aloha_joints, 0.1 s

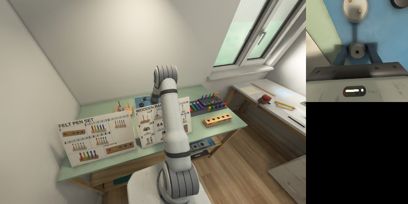R joints 10 48 97 14 35 -93, 626 -68 25, 4 13 -99, 95 -32 -1, 56. Torso joints 538. Base. Camera 3 124 755, 70 -23 -68, -31 -95 0
[0.173, 0.837, 1.694, 0.242, 0.610, -1.618, 0.51, 0.538, 0.000, 0.000, 0.000]

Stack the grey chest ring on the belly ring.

[0.173, 0.836, 1.693, 0.241, 0.612, -1.617, 0.32, 0.538, 0.000, 0.000, 0.000]
